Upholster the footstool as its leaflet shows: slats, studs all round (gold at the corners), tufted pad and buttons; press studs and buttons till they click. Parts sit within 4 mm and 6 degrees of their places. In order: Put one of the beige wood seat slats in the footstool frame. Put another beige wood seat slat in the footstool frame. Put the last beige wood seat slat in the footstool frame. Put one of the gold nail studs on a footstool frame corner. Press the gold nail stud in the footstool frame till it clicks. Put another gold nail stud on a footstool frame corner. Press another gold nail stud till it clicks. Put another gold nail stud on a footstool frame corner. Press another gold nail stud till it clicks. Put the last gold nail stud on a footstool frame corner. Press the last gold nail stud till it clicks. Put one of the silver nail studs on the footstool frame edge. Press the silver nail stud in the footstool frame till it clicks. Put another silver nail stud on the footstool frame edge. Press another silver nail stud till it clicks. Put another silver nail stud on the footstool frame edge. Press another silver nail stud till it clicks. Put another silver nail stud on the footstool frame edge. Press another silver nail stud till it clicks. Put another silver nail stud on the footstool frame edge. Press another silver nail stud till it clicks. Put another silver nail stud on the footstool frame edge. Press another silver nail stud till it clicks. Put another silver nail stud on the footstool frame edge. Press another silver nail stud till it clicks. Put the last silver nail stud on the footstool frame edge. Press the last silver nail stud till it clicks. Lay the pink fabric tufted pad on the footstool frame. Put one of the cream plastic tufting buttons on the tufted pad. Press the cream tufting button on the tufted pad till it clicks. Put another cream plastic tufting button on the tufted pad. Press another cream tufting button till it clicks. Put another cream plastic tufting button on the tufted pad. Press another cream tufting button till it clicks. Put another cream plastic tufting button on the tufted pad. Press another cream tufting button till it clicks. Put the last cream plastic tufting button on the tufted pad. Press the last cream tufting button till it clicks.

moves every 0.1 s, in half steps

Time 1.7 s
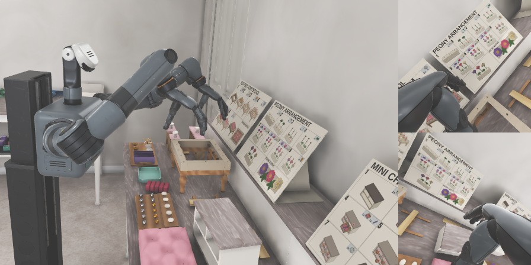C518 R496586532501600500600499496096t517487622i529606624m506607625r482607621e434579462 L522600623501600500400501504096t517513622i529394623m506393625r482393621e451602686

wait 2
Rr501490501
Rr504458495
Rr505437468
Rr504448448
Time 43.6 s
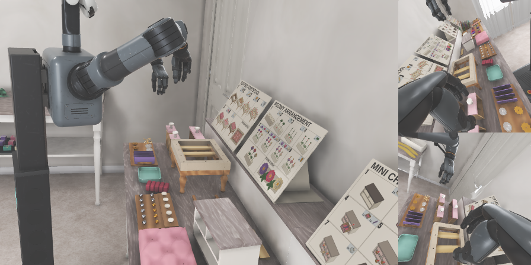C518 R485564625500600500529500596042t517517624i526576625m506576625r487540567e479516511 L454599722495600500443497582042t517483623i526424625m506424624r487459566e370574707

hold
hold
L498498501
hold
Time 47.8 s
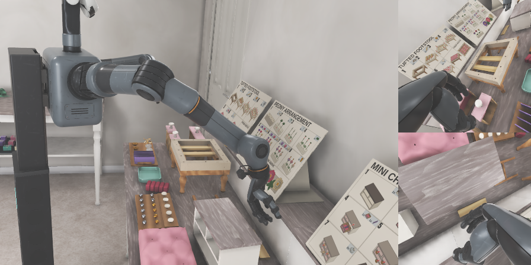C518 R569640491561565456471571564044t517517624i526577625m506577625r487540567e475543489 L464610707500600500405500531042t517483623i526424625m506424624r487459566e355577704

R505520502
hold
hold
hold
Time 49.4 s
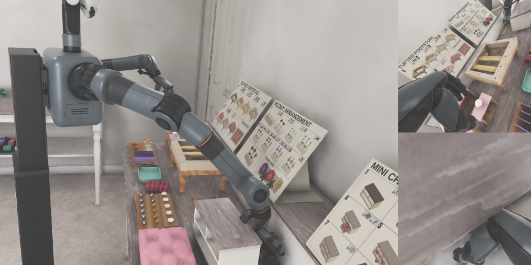C518 R577673494566562458474571565044t517517624i526577625m506577625r487540567e487568505 L464610707500600500405500531042t517483623i526424625m506424624r487459566e355577704

R493512542
R490504550499502503500e513484520
R490504550500504504500i500504500e514480527
R492504549i500505500m500502500
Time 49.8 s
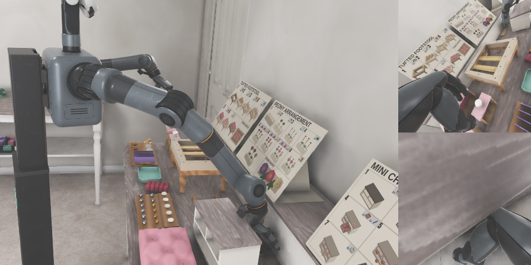C518 R576675504564563456474571565042t517517624i526574625m506576625r487540567e489566509 L464610707500600500405500531042t517483623i526424625m506424624r487459566e355577705

R490504550497504504500
R488502549497504504500i501507500m500502500
R486502550497504504500e505494509
R483504550500504504500i501508501m500502500e500498500
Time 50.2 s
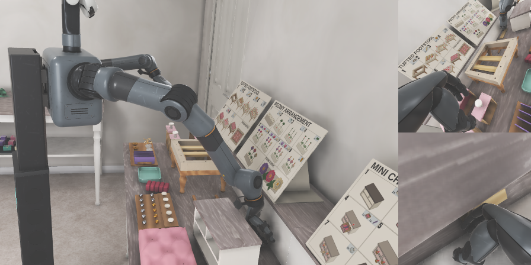C518 R573675515561564454474572565043t517517624i526574624m506577625r487540567e491563513 L464610707500600500405500531042t517483623i526424625m506424624r487459566e355577705

R479504545500504504500i501508501m500501500e501494502
R476504544i501509501e501490502
R471506543499502503500i501509501m500499500e498492496
R467506540497504504500e495498491
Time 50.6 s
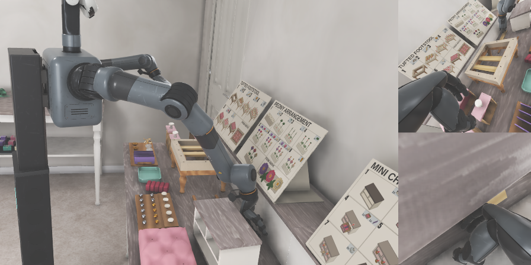C518 R569675523559565452474571565043t517517624i526574624m506578624r487540567e492561513 L464610707500600500405500531042t517483623i526424625m506424624r487459566e355577705

R470504536i501510500
R475506529499502503500i501511500
R486506516
Ri501512501
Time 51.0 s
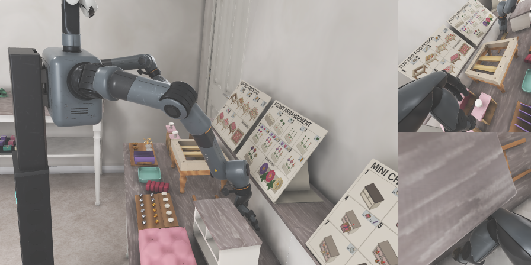C518 R564675529557565451474572565043t517517624i526574624m506577624r487540567e491561512 L464610707500600500405500531042t517483623i526424625m506424624r487459566e355577704

R496504502
Ri501513501
hold
R496502502t500498500i501515500m500502500
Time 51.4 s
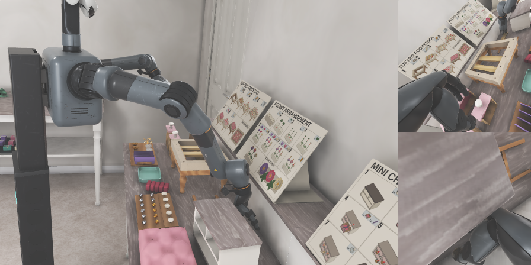C518 R564675530557565451474572565043t517517624i526576625m506577624r487540567e491560512 L464610707500600500405500531042t517483623i526424625m506424624r487459566e355577704

R496490502501502502500t500497499i502516499m500503500
R495476507503508501500
R491472525508516498500i501511499
R486472541514526497500i500499500
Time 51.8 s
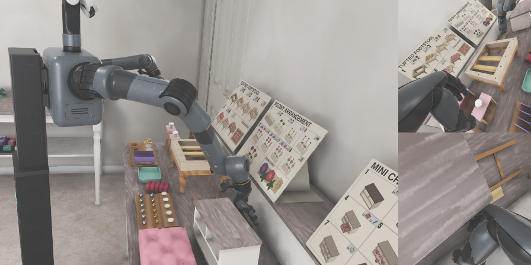C518 R562671532554567449478569569055t517514623i528591624m506580624r487540567e491557510 L464610707500600500405500531042t517483623i526424625m506424624r487459566e355577704

R481476553516530496500i499491501
R482476555516532496500i499489501
R481480551517532498500
R484484542517532498500
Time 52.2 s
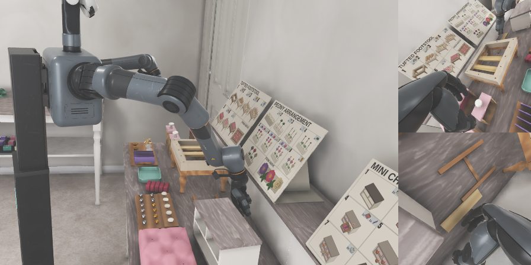C518 R558666543544572447497560580050t517514623i527581625m506580624r487540567e490555509 L464610707500600500405500531042t517483623i526424625m506424624r487459566e355577704

R485488535518532495500
R485492528518530495500
R488494524517530498500
R489496522517532498500
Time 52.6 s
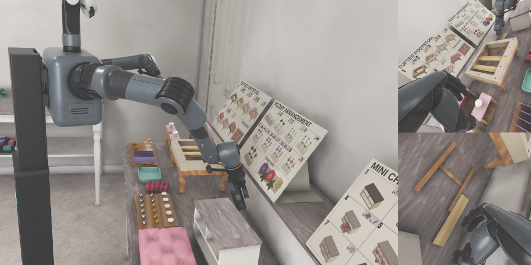C518 R554664550533578447518550585050t517514623i527580625m506580624r487540567e489556506 L464610707500600500405500531042t517483623i526424625m506424624r487459566e355577704

R489496517517532498500e494502489
R488498515518532495500e494502489
R490498515518532495500e493506488 L500498500
R489500510517532498500e493512486
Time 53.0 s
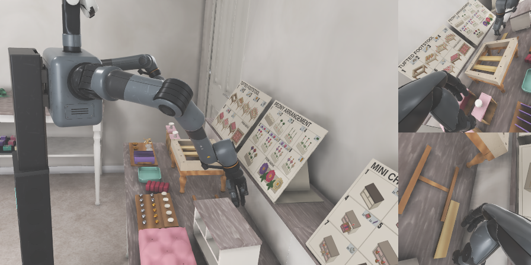C518 R552664554523584451540538584050t517514623i527580625m506580624r487540567e487557504 L464610707500600500405500531042t517483623i526424625m506424624r487459566e355577705

R491502509517532498500 Le498494501
R493500508516532496500
R493500508518532495500
R494500506518530495500
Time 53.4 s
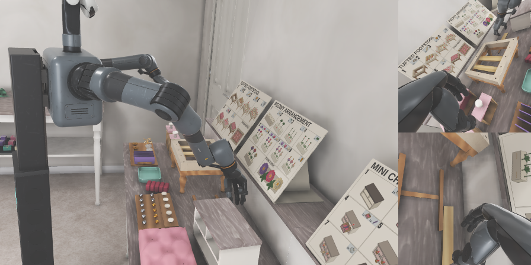C518 R550664556514590458560526576050t517514623i527580625m506580624r487540567e485560501 L464610707500600500405500531042t517483623i526424625m506424624r487459566e355577705

R495500503517530498500
R496500502517532498500
R498500501518532495500
R499500498518532495500
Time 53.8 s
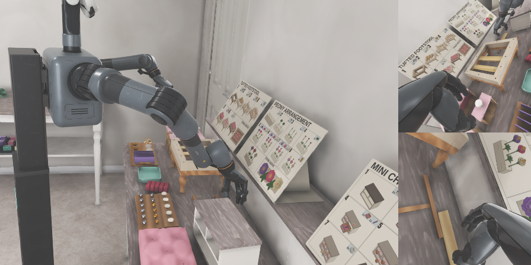C518 R549664557507594468577515562050t517514623i527580625m506580624r487540567e483562497 L464610707500600500405500531042t517483623i526424625m506424624r487459566e355577705

R501498497517532498500
R501498497517532498500
R501500497516530496500
R502500495516530496500
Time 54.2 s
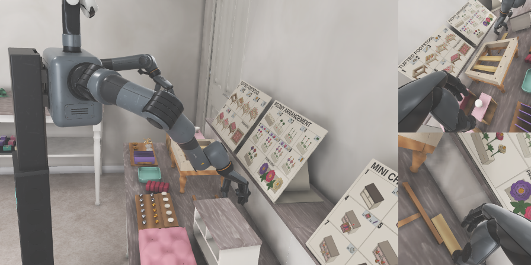C518 R549664557503598479590507543050t517514623i527580625m506580624r487540567e481565495 L464610707500600500405500531042t517483623i526424625m506424624r487459566e355577705

R503498494516532496500
R503498494516532496500
R503500494516530496500
R503500494514526497500e494500494
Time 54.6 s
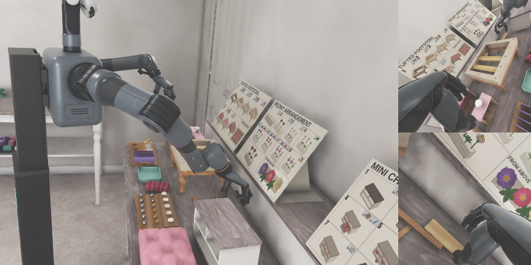C518 R549664556502600491598500522050t517514623i527580625m506580624r487540567e479567493 L464610707500600500405500531042t517483623i526424625m506424624r487459566e355577705

R502500495511520499500
R501500497506514499500
R499500498504506498500
hold
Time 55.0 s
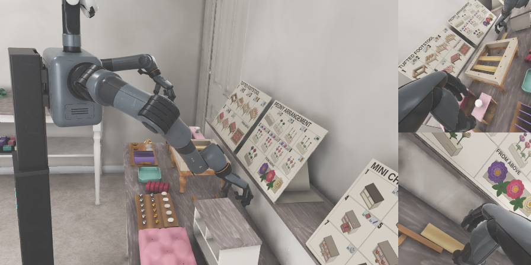C518 R550664555502600497599498511050t517514623i527580625m506580624r487540567e479567492 L464610707500600500405500531042t517483623i526424625m506424624r487459566e355577705

R500500500
hold
R500504500
R504514498500502500500
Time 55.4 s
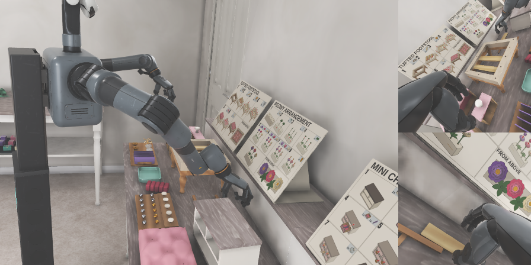C518 R550665555502600497599498511050t517514623i527580625m506580624r487540567e479567492 L464610707500600500405500531042t517483623i526424625m506424624r487459566e355577705

R504528495503504501500
R507542496503504501500
R508554494
R511554494
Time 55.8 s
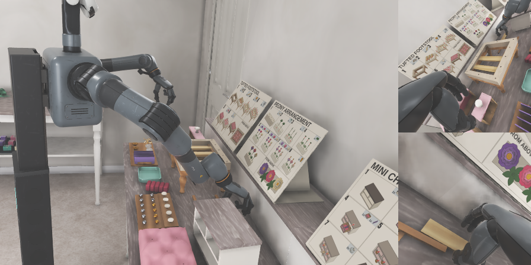C518 R552674554502600498600499509050t517514623i527580625m506580624r487540567e480573495 L464610707500600500405500531042t517483623i526424625m506424624r487459566e355577705

R509548495
R506536499
R502526499
R499512498
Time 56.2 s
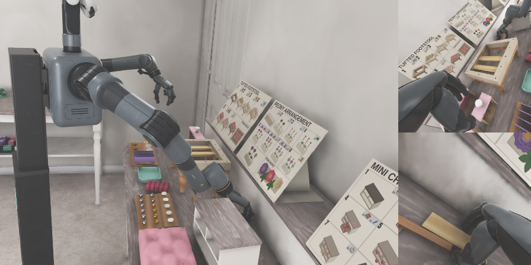C518 R553682554502600498600498509050t517514623i527580625m506580624r487540567e480579498 L464610707500600500405500531042t517483623i526424625m506424624r487459566e355577705

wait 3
R500502500
R500504500
hold
Rt500500501
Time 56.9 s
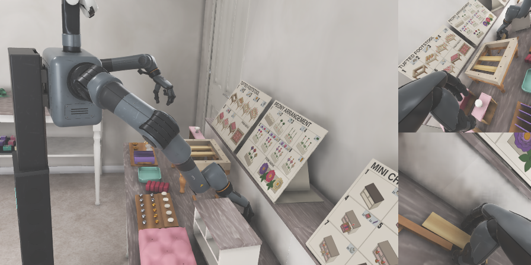C518 R553682554502600498600498509050t517514623i527580625m506580624r487540567e480580498 L464610707500600500405500531042t517483623i526424625m506424624r487459566e355577705

hold
hold
Rt500505500i500495500m500495500
hold
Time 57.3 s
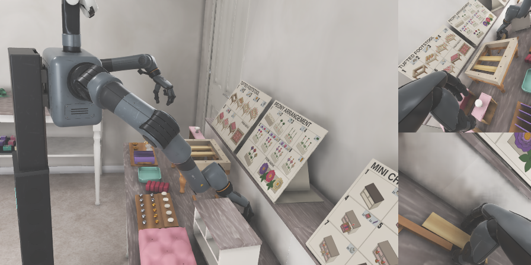C518 R553682554502600498600499509047t517515624i526578625m506577624r487540567e480580498 L464610707500600500405500531042t517483623i526424625m506424624r487459566e355577705

Ri499494500m500495500
Rt500505500i499494500m500495500
Rt500505500i499494500m500495500
Ri499493500m500495500
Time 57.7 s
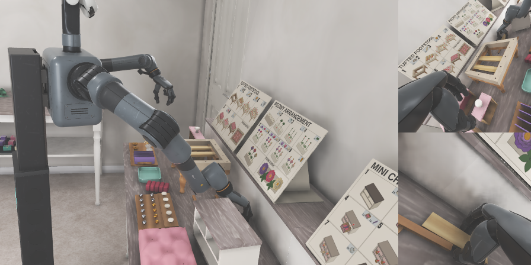C518 R553681554502600498600498509038t516517624i526571625m506572625r487540567e480580498 L464610707500600500405500531042t517483623i526424625m506424624r487459566e355577705

Rt500506500i499493500m500498500
R500506500i499493500m500501500
Rt501502500i500497499m500499500
Rt501507498i500495498m500497499r500500499
Rt501512498i499493498m500494499r500500497
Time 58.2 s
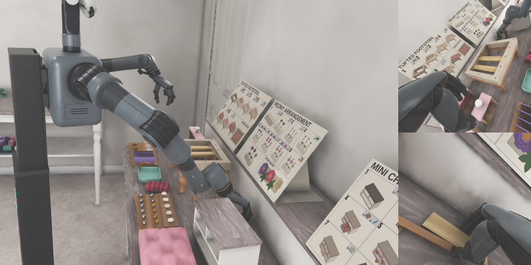C518 R553681554502600498600498509034t516519624i525568625m506570625r487540567e480580498 L464610707500600500405500531042t517483623i526424625m506424624r487459566e355577705

Rt502515497i499492498m500494498
Rr500500497
Rt502515497i499491498m500494498r500500497
R498496501r500500497
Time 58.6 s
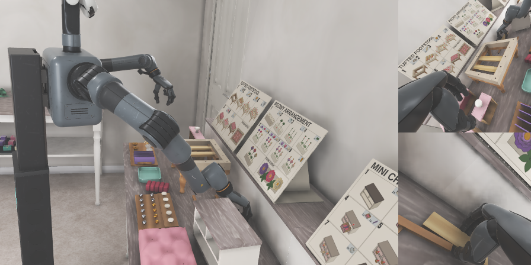C518 R553682554502600498600498509032t516520623i525567625m506569624r487540563e480580498 L464610707500600500405500531042t517483623i526424625m506424624r487459566e355577705

R498478501r500500497e503478494
R496456502e502466487
R490442503r500501497e500458482
R485436506
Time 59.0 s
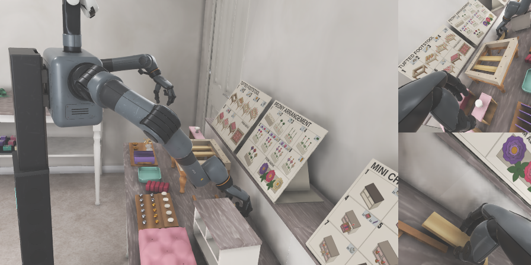C518 R552676554502600498600498509031t517520623i525568625m506569624r487540560e480574495 L465610707500600500405500531042t517483623i526424625m506424624r487459566e355577705

R484436508
R484432517498494501500t501514498r500501498
R480428531498486501500
R478424548498478501500
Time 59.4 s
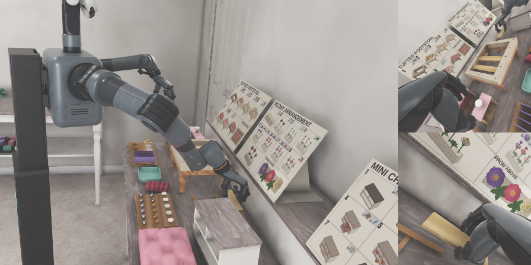C518 R548659558502600497599498514031t516520624i525567625m506569624r487542557e478565491 L464610707500600500405500531042t517483623i526424625m506424624r487459566e355577705

R474420561496472502500
R469420570497466504500
R470422572497466504500e506460508
R471420574496466502500
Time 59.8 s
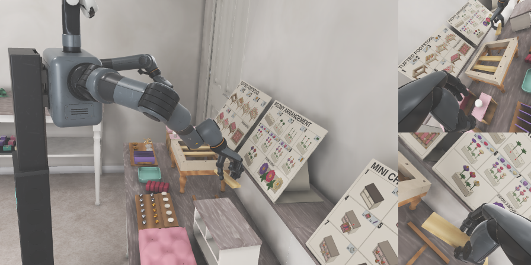C518 R542642572502600496593500536031t516520624i525567625m506569624r487542556e479556492 L464610707500600500405500531042t517483623i526424625m506424624r487459566e355577705

R470420572496464502500
R470422572497464504500
R472420571497466504500
R470420572496466502500
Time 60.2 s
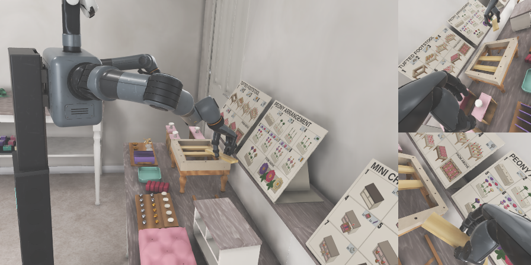C518 R535625588502600494581502559031t516520624i525567625m506569624r487542556e481550495 L464610707500600500405500531042t517483623i526424625m506424624r487459566e355577705

R470420572496464502500
R472422571496466502500
R470422572498466501500e520472537
R471426570498466501500
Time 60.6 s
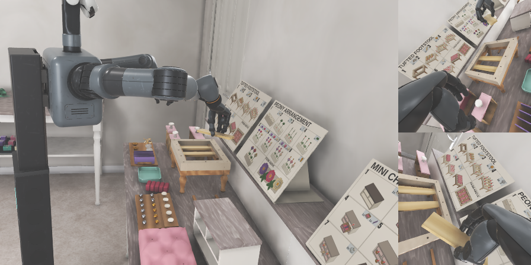C518 R529610601503600492565504576031t516520624i525567625m506569624r487542556e485545502 L464610707500600500405500531042t517483623i526424625m506424624r487459566e355577705

R473432569496464502500
R473450564497464504500
R477474555496464502500
R481504546498464501500
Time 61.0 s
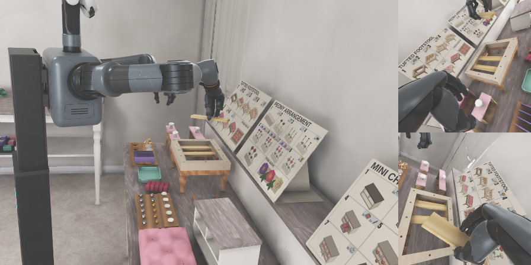C518 R523597617504599490539508592031t516520624i525567625m506569624r487542556e490543511 L464610707500600500405500531042t517483623i526424625m506424624r487459566e355577705

R485532535498462501500
R488560524497464499500
R492584515497464499500e513532525
R494600510497464499500e511538521
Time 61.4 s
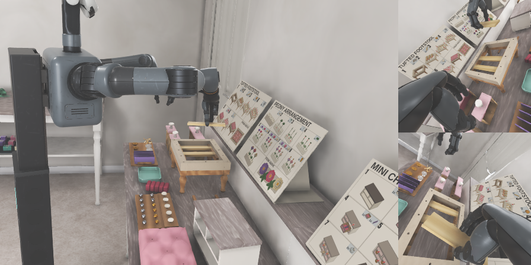C518 R520609623507599489512510599031t516520624i525567625m506569624r487542556e493548517 L464610707500600500405500531042t517483623i526424625m506424624r487459566e355577705

R497606506497464499500e510542524
R496608505497466499500e510544527
R496604505499468498500
R496584502499474498500
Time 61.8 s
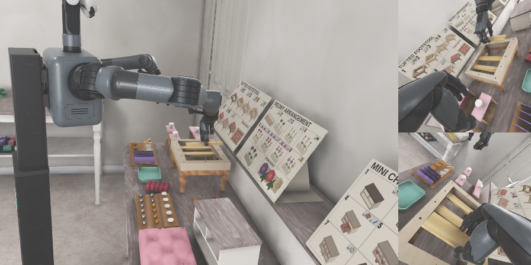C518 R519632624511599489487512598031t516520624i525567625m506569624r487542556e495557523 L464610707500600500405500531042t517483623i526424625m506424624r487459566e355577705

R497560499499484498500
R498534501
hold
R500502500500500500500
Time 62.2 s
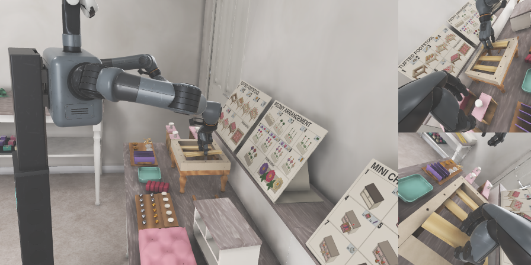C518 R519641625512599490480513597031t516520624i525567625m506569624r487542556e495562526 L464610707500600500405500531042t517483623i526424625m506424624r487459566e355577705

hold
hold
R502502504497506499500
R503506505493512499500
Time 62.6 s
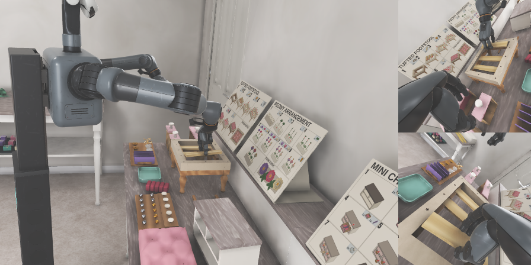C518 R519641625512599489481513597031t516520624i525567625m506569624r487542556e495562526 L464610707500600500405500531042t517483623i526424625m506424624r487459566e355577705

R501510506
R499512503
R497510499
R496506497
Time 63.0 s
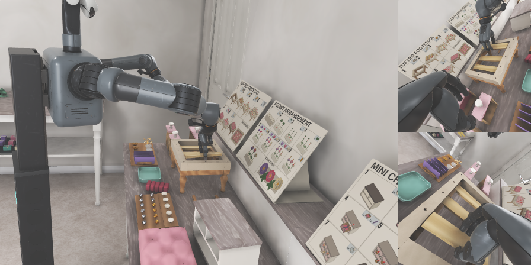C518 R519644625512598486485516598031t516520624i525567625m506569624r487542556e495563528 L464610707500600500405500531042t517483623i526424625m506424624r487459566e355577705

R497506499
R500506500499500503500
R503512501499500507500
R503516501498500510500
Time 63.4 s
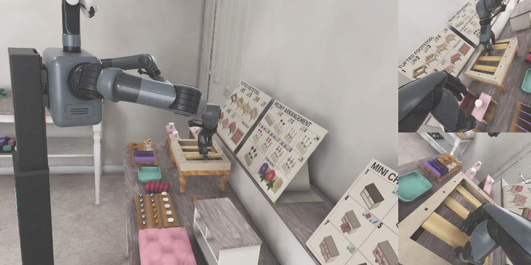C518 R519645625509599486485516598031t516520624i525567625m506569624r487542556e495564529 L464610707500600500405500531042t517483623i526424625m506424624r487459566e355577705

R502518499498500508500
R503514501498500505500
R499508503
R497502504
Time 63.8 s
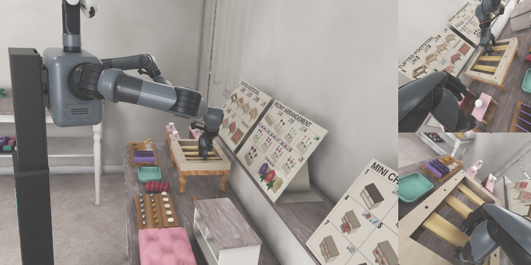C518 R519648626505599484484516597031t516520624i525567625m506569624r487542556e495566531 L464610707500600500405500531042t517483623i526424625m506424624r487459566e355577705

R500504500507500501500
R501506497515500503500
R502506495515502503500
R501504497510500502500e497498486
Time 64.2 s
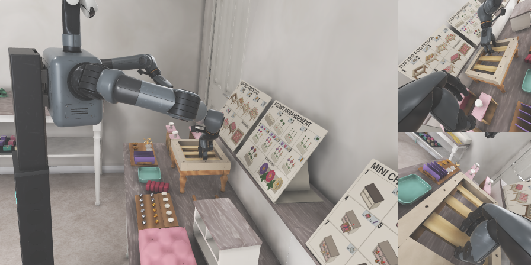C518 R519650626503600492484508598031t516520624i525567625m506569624r487542556e495568528 L464610707500600500405500531042t517483623i526424625m506424624r487459566e355577705

R499502498505500502500
hold
R500500500
hold
